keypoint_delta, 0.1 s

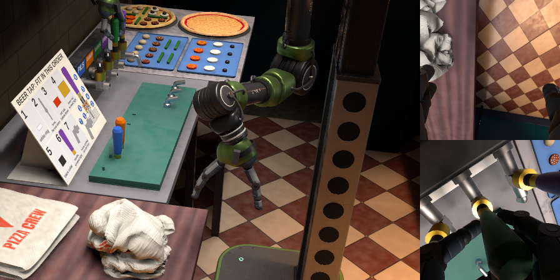R -299 795 2121, 13 97 19, 53 -23 81, 16, tips 0 -17 145, 12 17 146, -12 15 146. L 89 827 1180, -12 98 -15, 99 10 -13, 126, tips 0 75 145, 12 -74 147, -12 -74 147. Base. Camera 994, 3 50 87, 100 -6 0

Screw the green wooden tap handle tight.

R491500512518497498517503456t500513495i500490497m500489496 L500500500500500500500500500 B500500500
